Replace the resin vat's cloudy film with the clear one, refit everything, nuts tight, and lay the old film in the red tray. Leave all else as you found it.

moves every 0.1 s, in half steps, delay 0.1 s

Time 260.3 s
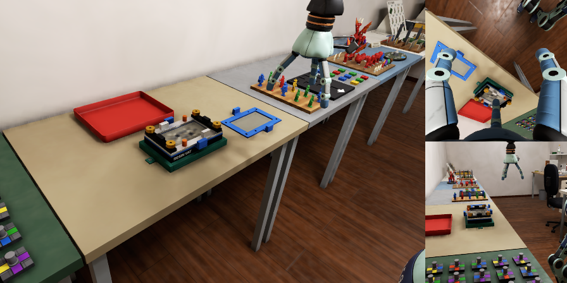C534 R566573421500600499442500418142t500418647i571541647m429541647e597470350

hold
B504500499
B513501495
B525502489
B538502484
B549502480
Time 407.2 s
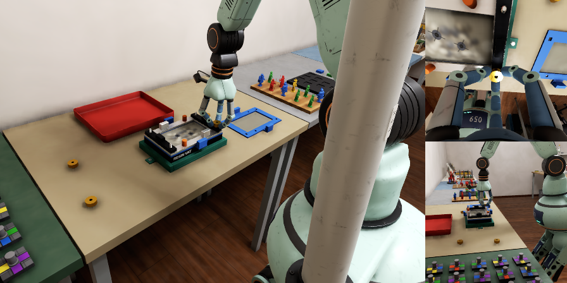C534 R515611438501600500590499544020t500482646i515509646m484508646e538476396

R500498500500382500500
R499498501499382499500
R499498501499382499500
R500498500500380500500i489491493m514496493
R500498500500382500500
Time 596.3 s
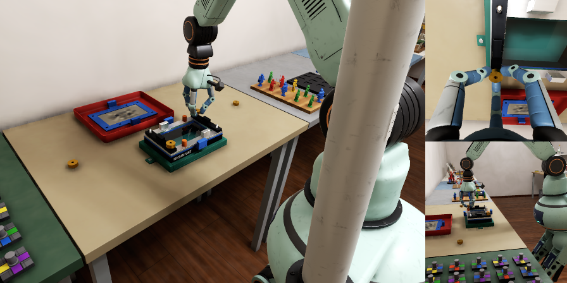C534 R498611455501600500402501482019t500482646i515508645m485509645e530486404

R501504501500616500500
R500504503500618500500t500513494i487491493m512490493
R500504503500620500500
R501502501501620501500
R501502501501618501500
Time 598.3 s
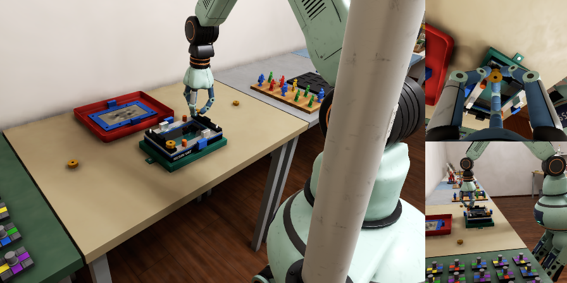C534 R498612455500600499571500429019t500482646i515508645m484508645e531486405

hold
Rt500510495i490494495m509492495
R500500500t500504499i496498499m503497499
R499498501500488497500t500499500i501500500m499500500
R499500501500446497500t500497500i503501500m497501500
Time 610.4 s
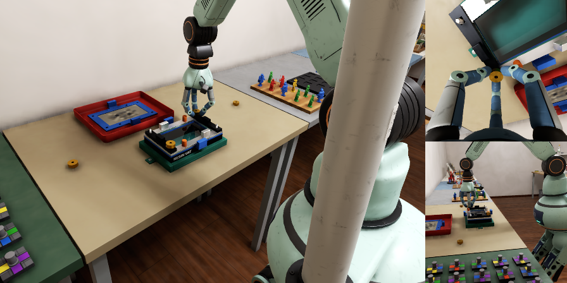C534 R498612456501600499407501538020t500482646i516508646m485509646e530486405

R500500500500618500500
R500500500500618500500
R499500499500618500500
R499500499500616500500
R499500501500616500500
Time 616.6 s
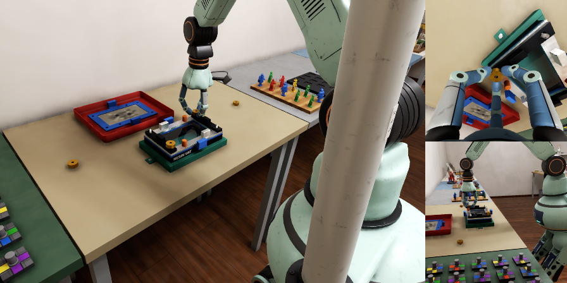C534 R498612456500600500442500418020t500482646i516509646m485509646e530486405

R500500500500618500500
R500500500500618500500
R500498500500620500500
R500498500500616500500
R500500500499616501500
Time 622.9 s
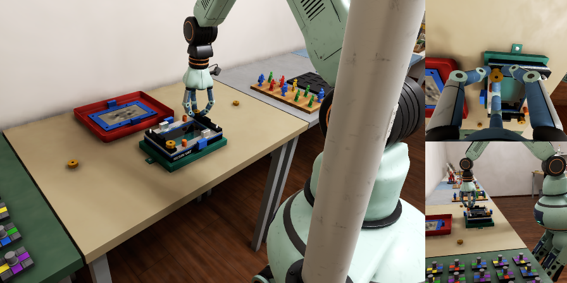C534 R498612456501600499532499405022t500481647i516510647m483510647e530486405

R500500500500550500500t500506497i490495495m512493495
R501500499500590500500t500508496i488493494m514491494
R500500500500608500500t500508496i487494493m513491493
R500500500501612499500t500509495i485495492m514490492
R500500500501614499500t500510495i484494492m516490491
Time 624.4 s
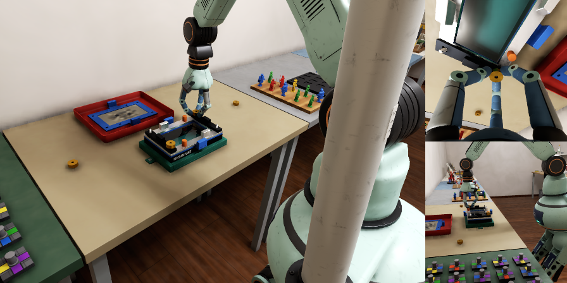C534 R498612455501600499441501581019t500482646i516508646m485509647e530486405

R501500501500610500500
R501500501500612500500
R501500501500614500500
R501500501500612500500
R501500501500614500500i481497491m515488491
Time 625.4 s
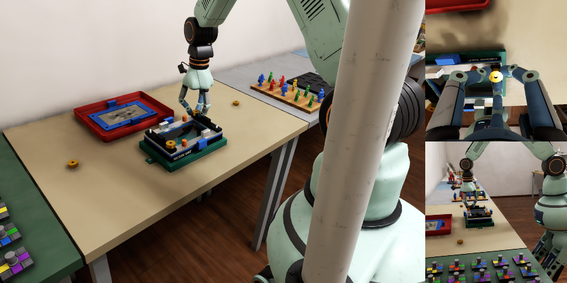C534 R498612455500600499600500507019t500482646i515507646m488512646e530486405

R499500501501524501500
Ri482498491m509481491
hold
Rt500509496i487496494m509488493
Rt500503499i495499499m502495499
Rt500499500i501501500m499500500
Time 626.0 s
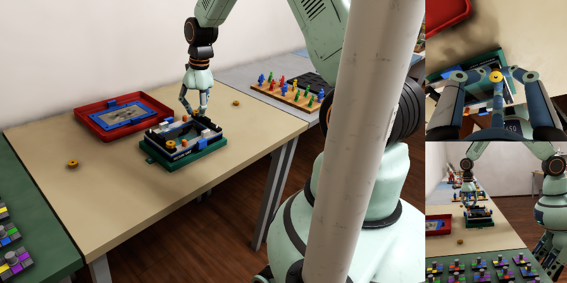C534 R498612455500600500599500488019t500482646i515508646m489513646e530486405

Rt500497500i502502500m497501500
Rt500495500i504503500m496501500
Ri503502500
Rt500499500
Rm498500500
hold
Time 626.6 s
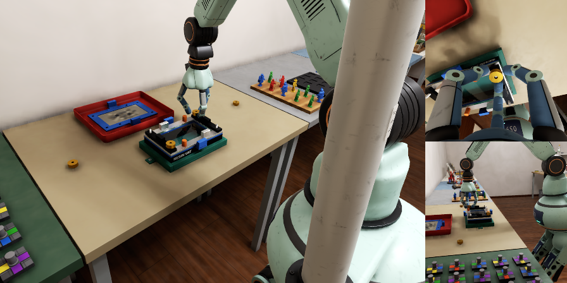C534 R498612456500600500599500488029t500477646i519511646m484515647e530486405

hold
R501486499m500500499
R497472497500496500500
R478474485500478500500m497500500
R455482470500456500500t500499500i501501500m496499501
R435490454499434499500m496498501
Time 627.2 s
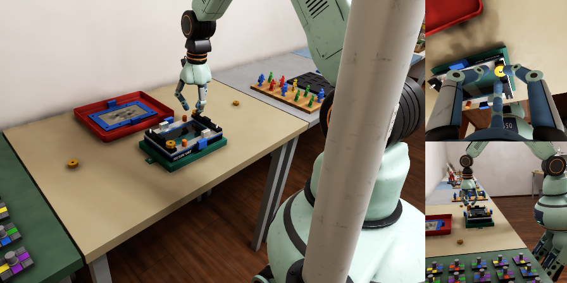C534 R495608453500600500600500500029t500477646i519511646m482514646e531484402

R421494444500418500500
R414498440500410500500
R412500439500408500500
R413500438499408501500
R412500439499408501500
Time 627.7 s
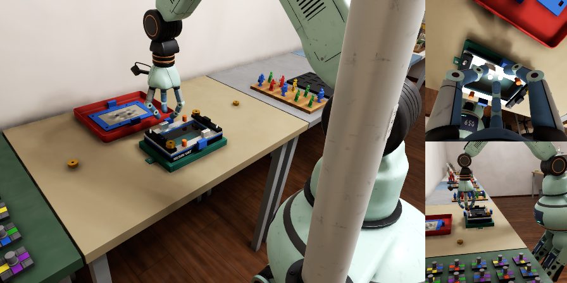C534 R472606438501600500569499572032t500476646i520512646m480512647e522485395

R413500438499410501500
R412500437499408501500
R413500438499408501500
R413500438500408500500
R413500441500408500500
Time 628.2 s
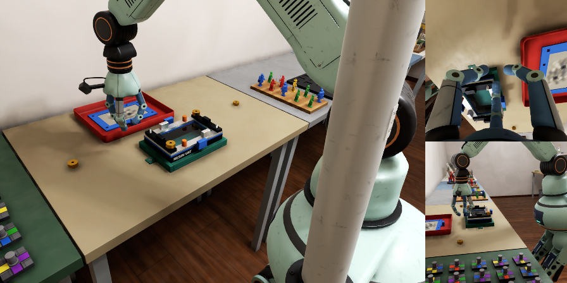C534 R448606420501600499488501599032t500476646i520512646m480512647e510490388

R412500439499408501500
R412506437499406501500
R419516441500410503500
R431540452500412503500
R448562463499416501500
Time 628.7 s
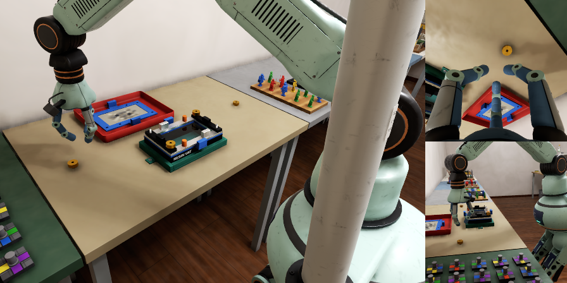C534 R424609404501600500416501554032t500476646i520512646m480512647e497500381

R471564480499432501500
R489554494500450503500
R497528500501474501500
R500510500500492500500
hold
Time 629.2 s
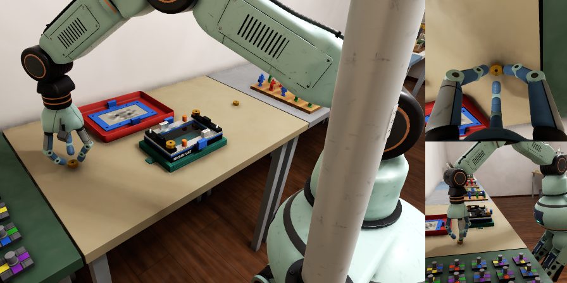C534 R419622400501600500400501509032t500476646i520512646m480512647e489512380

hold
hold
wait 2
R501510501500492500500
R501522501500484500500
R500524500500488500500
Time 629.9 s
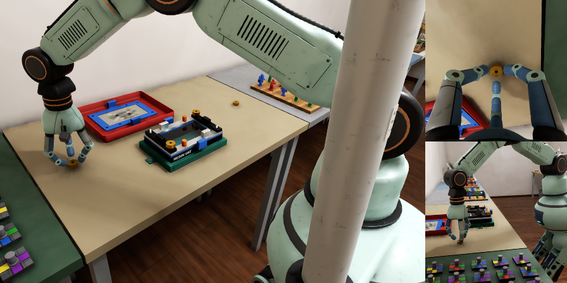C534 R419624400501600499400501505032t500476646i520512646m480512647e489513380

R500520500
R500512500
hold
R500500500
hold
Rt500504500i497498500m504497500
hold
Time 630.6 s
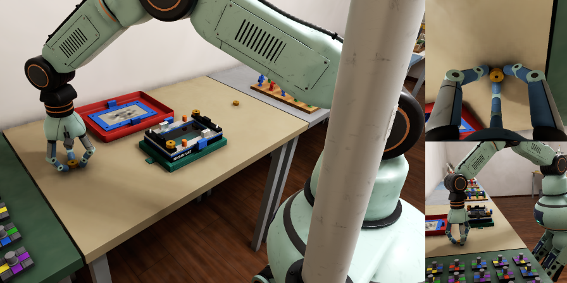C534 R419627400501600499400501501031t500476646i520512646m480512647e488515380

Rt500504501i497498501m504497500
Rt500504501i496498501m505497500
Rt500505500i496497500m505497500
Rt500502499i498499499m502499499
Rt500506496i492495495m508495495
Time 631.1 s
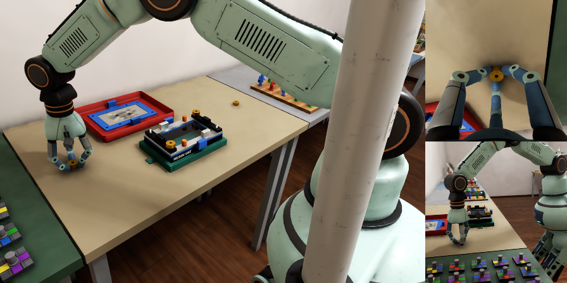C534 R419627400501600499400501501022t500482647i517510648m484509648e488515380

Rt500511495i485492492m514492492
Rt500513493i483490490m517490490
Rt500513494m516491491
hold
hold
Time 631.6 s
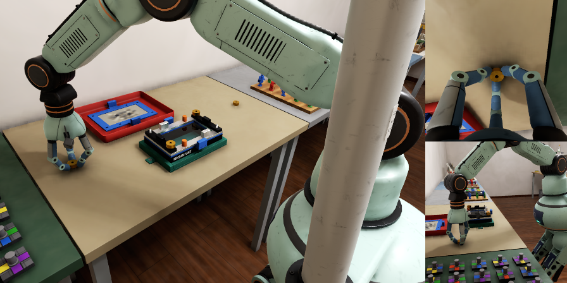C534 R419627400501600499400501501019t500483646i516509646m485508646e488515380

R500484500500498500500
R501464501500490500500
R504442502501462501500
R508428503500430500500
R530422516500408500500
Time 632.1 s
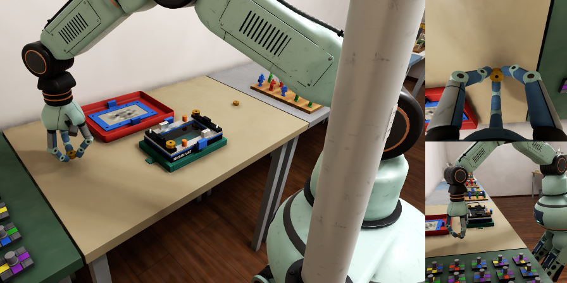C534 R420618400500600500402500480019t500483646i516509646m485508646e490510380

R553428530500394500500
R577452541500390500500
R592480549500386500500
R596496551501388499500
R599500551501388499500
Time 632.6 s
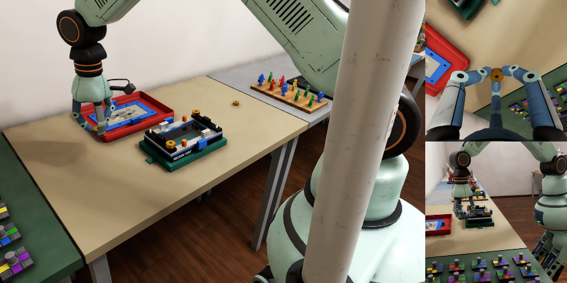C534 R438605411500600499465499406019t500483646i516509646m485508646e503493383

R596500548501390499500
R589500546500396500500
R574500538500414500500
R551500527501438499500
R526500514501466499500
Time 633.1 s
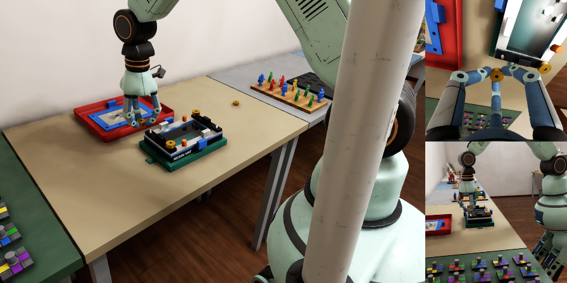C534 R462605423500600499553499415019t500483646i516509646m485508646e516484388

hold
hold
hold
hold
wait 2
R507502505500496497500
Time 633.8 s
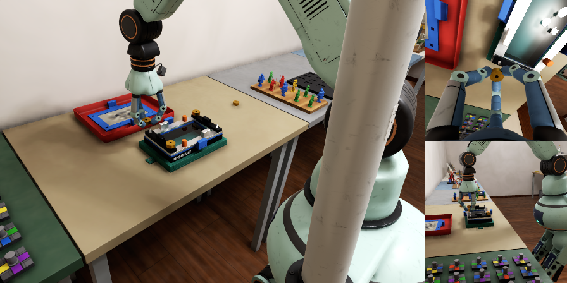C534 R464605424500600499561499420019t500483646i516509646m485508646e518483388

R512508508500492497500
R511514506500492497500
R505516503500492497500
R503514500t500512495m516492491
R500508500
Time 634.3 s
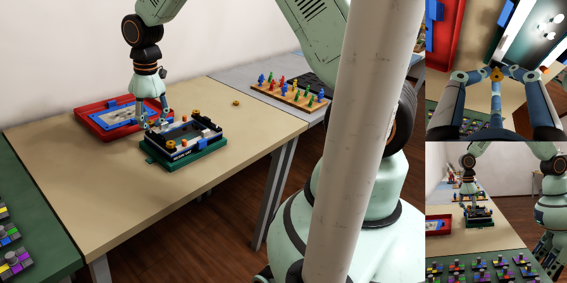C534 R466608425503600499566498425019t500483646i516509646m485508646e517484390

R500508500
R500512500
R500514500
R500512500
hold
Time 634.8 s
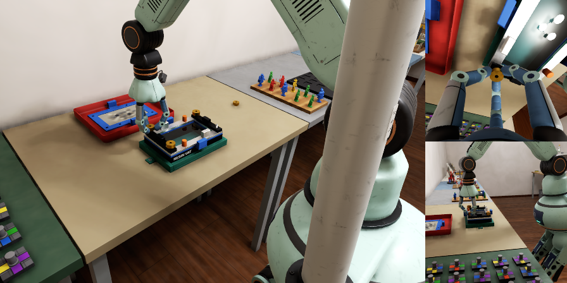C534 R466611425503600499566498425019t500483646i516509646m486509646e516486390

R500502500
hold
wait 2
R500502500500550500500
R500504500499598501500
R500504503499614501500i482492490
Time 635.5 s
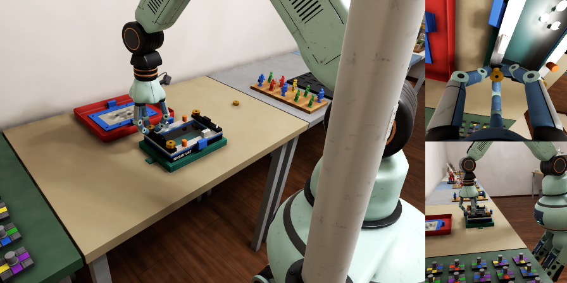C534 R466611425502600499534498406019t500483646i517509646m486509646e516486391

R501504501500616500500
R501504501500618500500
R500502500499616501500
R501502501499620501500
R501502501500618500500
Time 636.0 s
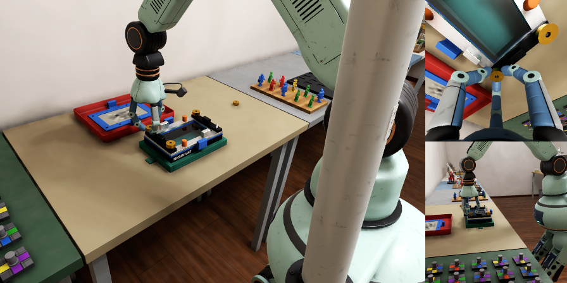C534 R466611426500600498440498420019t500483646i517509646m486509646e516486391

R500502500500618500500
R500502500500616500500
R500502500499616501500
R501502499499616501500
R501502499500618500500
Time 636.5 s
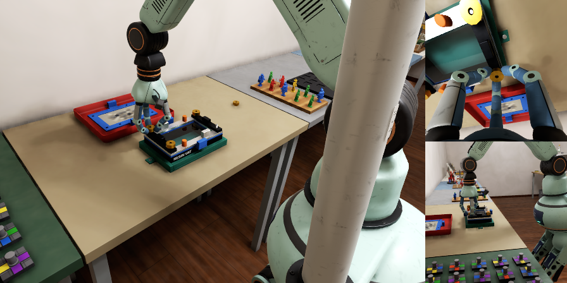C534 R467611426499600500402499519019t500483646i517509646m486509646e517486391

R500502500500618500500
R500502500500618500500
R500502500500618500500
R499502499501616501500
R499502499501616501500
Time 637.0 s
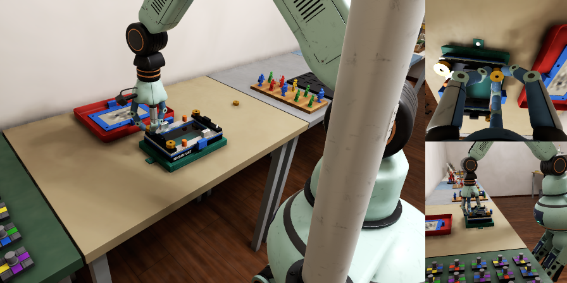C534 R467611425500600501474499597019t500483646i517509646m486509646e516485390

R500502500500616500500
R500502500500616500500t501512494i482493491m514491492
R499502499500618500500
R499502499500616500500
R500502500500618500500
